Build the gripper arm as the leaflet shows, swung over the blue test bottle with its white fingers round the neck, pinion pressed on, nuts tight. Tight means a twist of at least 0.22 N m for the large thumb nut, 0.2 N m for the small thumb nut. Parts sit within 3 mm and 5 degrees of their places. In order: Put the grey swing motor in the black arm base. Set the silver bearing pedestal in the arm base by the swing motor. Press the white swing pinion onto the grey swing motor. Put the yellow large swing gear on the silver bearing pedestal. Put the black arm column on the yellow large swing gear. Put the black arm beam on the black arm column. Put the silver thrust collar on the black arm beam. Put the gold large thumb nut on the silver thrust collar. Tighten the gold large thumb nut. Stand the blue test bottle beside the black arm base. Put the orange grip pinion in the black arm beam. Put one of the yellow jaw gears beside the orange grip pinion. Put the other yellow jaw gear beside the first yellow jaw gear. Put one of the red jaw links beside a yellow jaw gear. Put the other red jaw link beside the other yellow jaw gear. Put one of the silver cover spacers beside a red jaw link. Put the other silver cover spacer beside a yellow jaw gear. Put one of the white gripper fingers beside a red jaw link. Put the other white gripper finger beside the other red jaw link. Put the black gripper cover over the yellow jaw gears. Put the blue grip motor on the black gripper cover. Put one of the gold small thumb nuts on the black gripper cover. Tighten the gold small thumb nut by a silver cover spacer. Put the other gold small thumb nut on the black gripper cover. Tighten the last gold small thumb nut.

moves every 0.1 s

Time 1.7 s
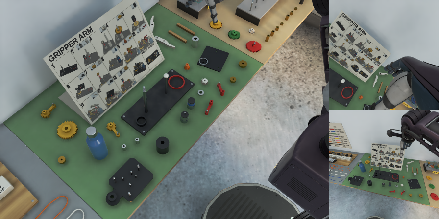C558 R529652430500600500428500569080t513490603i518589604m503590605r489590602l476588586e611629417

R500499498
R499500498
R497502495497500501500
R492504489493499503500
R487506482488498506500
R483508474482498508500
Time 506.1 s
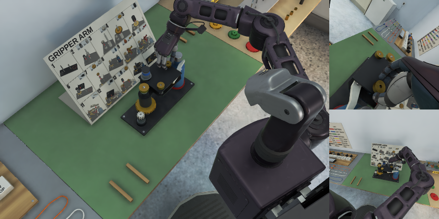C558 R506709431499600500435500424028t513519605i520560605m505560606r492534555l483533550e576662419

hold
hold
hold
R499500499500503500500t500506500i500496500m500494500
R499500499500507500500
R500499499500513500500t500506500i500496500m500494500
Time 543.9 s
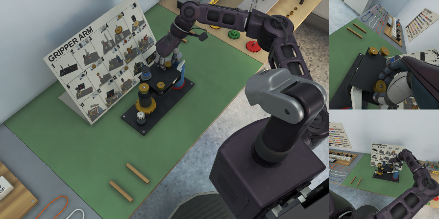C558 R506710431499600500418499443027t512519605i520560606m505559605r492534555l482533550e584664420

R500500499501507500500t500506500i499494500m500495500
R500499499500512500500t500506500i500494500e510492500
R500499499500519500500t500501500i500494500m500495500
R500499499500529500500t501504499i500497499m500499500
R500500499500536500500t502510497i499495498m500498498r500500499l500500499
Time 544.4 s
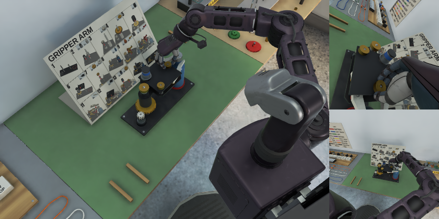C558 R506710431500600500403500477020t512522605i521555606m505555606r492534555l482533550e590660420

R500500499500540500500t502515496i499494498m500496498r500500497l500500498
R499499499500540500500t502516496i498492498m500494498l501500498
R499499499500540500500m500494498l501500498
R499499499500540500500t503514496r500500498l501501498e494484497
R499499499500542500500r500500498l500500498
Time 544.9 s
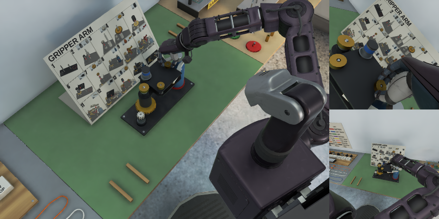C558 R506710431501600500412500548018t512524605i520555606m505555605r492534552l483533547e592648418

R499499499500545500500
R499499499500547500500r500500498l500500498
R499499499500548500500e465489495
R499500499500549500500e454475487
R499500499500549499500i499492497r500501498l500501499e447464477
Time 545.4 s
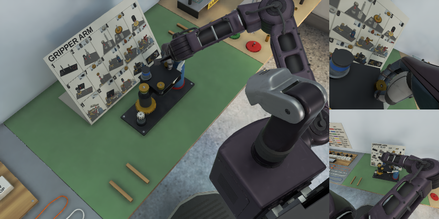C558 R506710431500600500479500598018t512524605i520555606m505555605r492534549l482533545e576642416

R499499499500548499500e449472475
R499499499501542499500e457485478
R499499499500532499500e469494484
R500498499500518499500r499501499l500501499
hold
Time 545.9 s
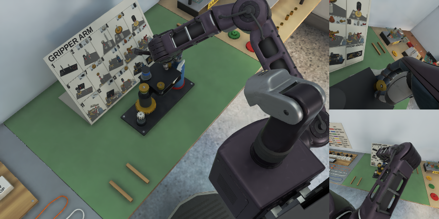C558 R506710431501600500534500594018t512523605i521554605m505555605r492535548l482535543e558634406

R500499499500501500500
hold
hold
R499499499500497500500t503510498i499495499m500497499
R499499499500492500500t501502500i500499500m500499500
R500499499500482500500t500498500i500502500m500502500
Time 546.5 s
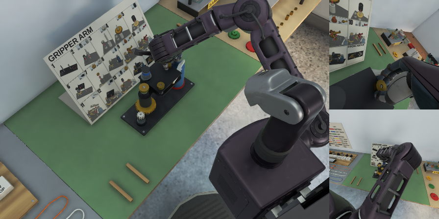C558 R506710431500600500529500596019t512523605i521555605m505555605r491535547l482535543e559634407

R500499500500472500500t500497500i500503500m500504500
R500499499500460500500t499497500i500504500m500504500
R500500498500452500500i500503500m500502500e545511519
R500500498500448500500
R501500500500447501500t500499500r500500503l501498502
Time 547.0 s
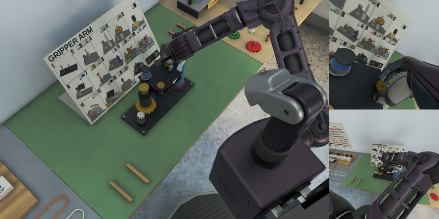C558 R505710431501600500457500590027t511519605i521559605m505559605r491535547l482535543e577636414

R500500499500450501500t501500499r500499503l501498503
R500500498499454500500i499500500r500499506l500499505
R500500499499457500500l500500503
R499499500500460501500r500499504l500500502e516525508
R499499500500462501500r500500502l500500501e517542511
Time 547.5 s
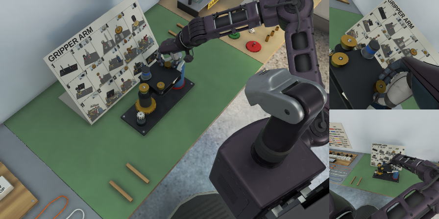C558 R505710431501600501404501528027t512519604i520559605m505559605r491534554l482533548e590643417

R500500500500458501500l500500501e509553511
R501500500500454500500r500500501l500500501
R500500499500455500500
R499500497500459501500l501500501
R499500498500472501500e480508500
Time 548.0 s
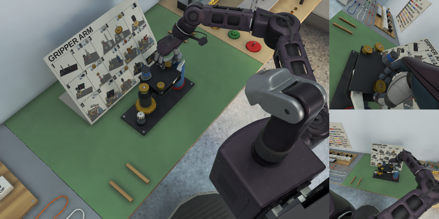C558 R506710431500600500412500453027t512519604i520559605m505559605r491534555l482533549e586663420

R500500499500487500500
hold
hold
R499499499i500499500m500499500
R499499499501503500500t500504500i500495500m500496500
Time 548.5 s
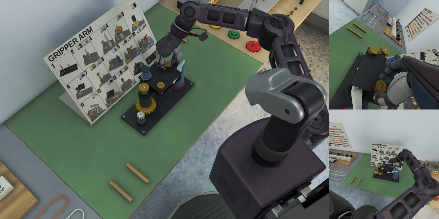C558 R506710431499600500418499443027t512519604i520559605m505559605r491534555l482533550e584663420

R500499499501506500500m500496500
R500499499500512500500t500504500i500495500m500495500
R500500499500519500500t500499500i500499500m500498500
R500500499500529500500t501504499i500497499m500498499e519485499
R500500499500536500500t502510498i499495498m500497498r500500498l500500498
